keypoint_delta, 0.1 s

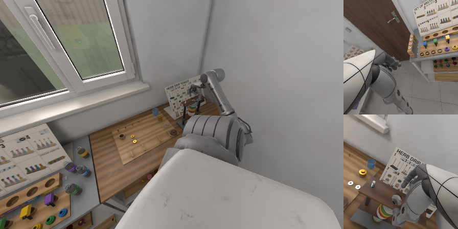R 161 499 692, -10 99 -7, -54 1 84, 38, tips 13 13 128, 16 88 129, 7 47 80, -11 43 71. L -572 402 -387, 0 100 0, 91 0 -41, 104, tips 9 10 133, 25 -112 135, 6 -113 135, -11 -113 131. Base. Head -66 44. Camera 774, 0 70 72, 100 0 0

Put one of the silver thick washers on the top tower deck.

R500482500498500503503500496t500501500i500500499m500500500r500500500 L500500500500500500500500500 B500500500
